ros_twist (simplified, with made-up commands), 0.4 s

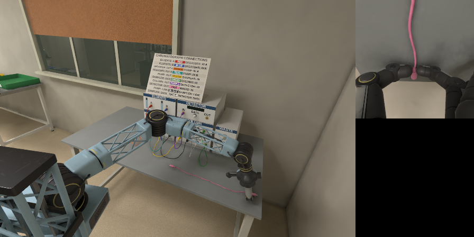R 383 -798 5, 4 -31 -95, 99 -14 8, 6, tips 0 -17 156, 30 125 157, 0 13 160, -30 125 157. Base. Camera -340 -492 774, 88 13 -45, 16 -99 4

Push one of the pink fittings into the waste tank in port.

twist: {linear: {x: -0.001, y: -0.001, z: 0.002}, angular: {x: 0.00, y: 0.00, z: 0.00}}
gripper: {position: 0.000}
thumb: {thumb_x: 0.000, thumb_y: 0.021, thumb_z: -0.016}
index: {index_x: 0.000, index_y: -0.015, index_z: 0.015}
middle: {middle_x: 0.000, middle_y: -0.037, middle_z: -0.025}
ring: {ring_x: 0.000, ring_y: -0.014, ring_z: 0.015}
cmd_vel: {linear: {x: 0.000, y: 0.000}, angular: {z: 0.000}}
